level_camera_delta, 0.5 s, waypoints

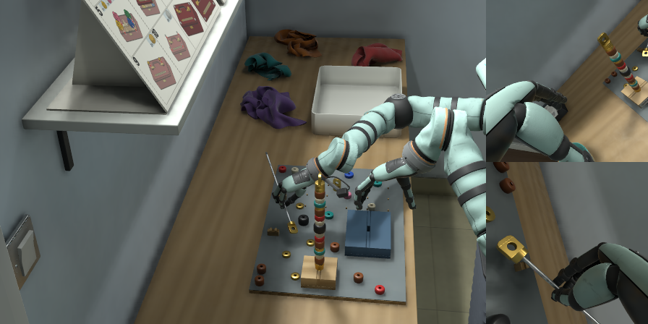R 49 1092 1504, -31 91 27, -93 -23 -28, 1, tips 13 32 104, 20 45 105, 5 46 105. L 234 837 1138, 0 100 0, 99 0 -16, 81, tips 13 10 103, 18 -89 104, 3 -90 105. Base. Camera 1176, -3 54 84, 100 5 0

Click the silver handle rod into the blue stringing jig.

R522480494525471519499t501509497i499495498m500497499 L500500500500500500500 B500500500
